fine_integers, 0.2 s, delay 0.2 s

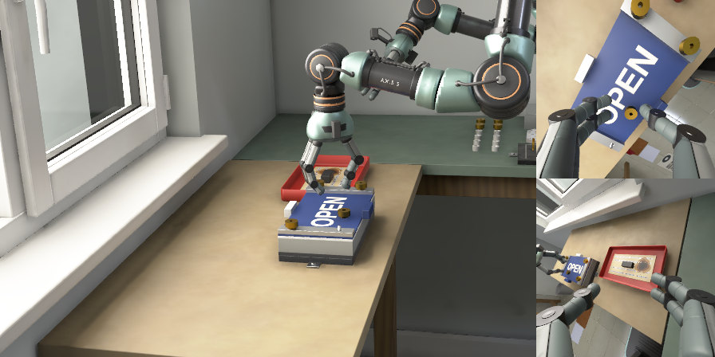R 403 -115 201, 45 61 -66, 34 -80 -50, 69, tips 0 -44 145, 12 43 147, -12 42 146. L 409 363 116, 0 0 -100, -87 -49 0, 38, tips 0 28 145, 12 -27 147, -12 -27 147. Base. Camera 63 1971 664, 27 -91 -31, -96 -27 -5
40292,-11517,20139,-23965,-2489,-7411,6928,0,-4377,14508,1152,4271,14672,-1152,4250,14633,40850,36294,11650,27160,-15787,17,3796,0,2810,14541,1151,-2679,14670,-1152,-2713,14679,0,0,0

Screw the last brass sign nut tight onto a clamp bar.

40297,-11493,20145,-23965,-2488,-7414,6926,0,-4385,14498,1151,4307,14673,-1151,4286,14634,38599,38037,10212,31235,-3298,-14,3799,0,2821,14538,1151,-2664,14657,-1152,-2744,14666,-20,11,5
